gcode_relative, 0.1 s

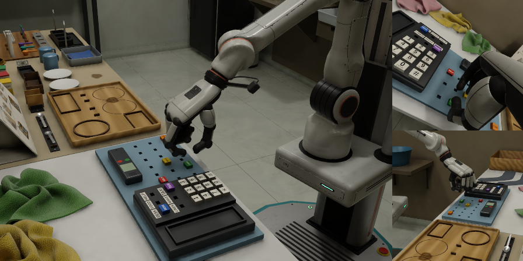R 572 -80 62, 2 1 -100, 97 -23 1, 6, tips 24 47 155, 25 87 157, 9 61 104, -14 57 92, -30 55 83. Camera 1193 679 655, -57 -67 -47, -77 64 2

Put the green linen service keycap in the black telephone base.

G91 G1 X-2.3 Y-1.9 Z-7.3 A0.1 B0.2 C0.3 S5.8
M100 (little) -0.4 -0.1 1.6
